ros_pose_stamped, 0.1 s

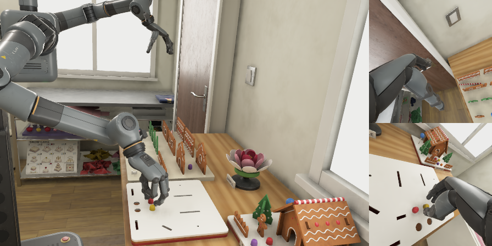R 326 -622 55, 0 0 -100, 52 -86 0, 23, tips 17 27 124, 25 67 125, 6 66 125, -13 40 66. L 606 36 428, 0 0 -100, -100 0 0, 96, tips 17 13 122, 29 -106 123, 6 -107 125, -18 -107 121. Base. Camera 28 -1312 513, 46 84 -29, 88 -46 8
right_pose: {position: {x: 0.3259, y: -0.6221, z: 0.0554}, orientation: {x: 0.964, y: 0.267, z: -0.001, w: 0.001}}
right_gripper: {position: 0.0233}
right_thumb: {thumb_x: 0.0167, thumb_y: 0.0267, thumb_z: 0.1238}
right_index: {index_x: 0.0253, index_y: 0.0668, index_z: 0.1250}
right_middle: {middle_x: 0.0056, middle_y: 0.0663, middle_z: 0.1246}
right_ring: {ring_x: -0.0131, ring_y: 0.0404, ring_z: 0.0663}
left_pose: {position: {x: 0.6057, y: 0.0356, z: 0.4284}, orientation: {x: -0.707, y: 0.707, z: 0.000, w: 0.000}}
left_gripper: {position: 0.0960}
left_thumb: {thumb_x: 0.0169, thumb_y: 0.0126, thumb_z: 0.1220}
left_index: {index_x: 0.0291, index_y: -0.1060, index_z: 0.1235}
left_middle: {middle_x: 0.0056, middle_y: -0.1069, middle_z: 0.1246}
left_ring: {ring_x: -0.0180, ring_y: -0.1070, ring_z: 0.1210}
base: {forward: 0.0000, left: 0.0000, turn_left: 0.000}

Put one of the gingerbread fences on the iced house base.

right_pose: {position: {x: 0.3404, y: -0.5988, z: 0.0742}, orientation: {x: 0.950, y: 0.313, z: -0.001, w: 0.001}}
right_gripper: {position: 0.0239}
right_thumb: {thumb_x: 0.0167, thumb_y: 0.0263, thumb_z: 0.1238}
right_index: {index_x: 0.0257, index_y: 0.0673, index_z: 0.1250}
right_middle: {middle_x: 0.0056, middle_y: 0.0663, middle_z: 0.1245}
right_ring: {ring_x: -0.0133, ring_y: 0.0404, ring_z: 0.0664}
left_pose: {position: {x: 0.6058, y: 0.0359, z: 0.4284}, orientation: {x: -0.707, y: 0.707, z: 0.000, w: 0.000}}
